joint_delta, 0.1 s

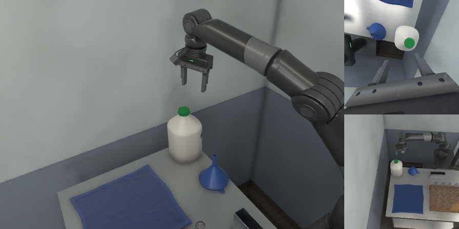R joints -63 31 -58 59 26 97 78, 570 317 346, 9 1 -100, 88 46 8, 69. Camera -164 772 828, 73 -36 -57, -48 -88 -6

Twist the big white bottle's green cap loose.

R536551478455561530740500
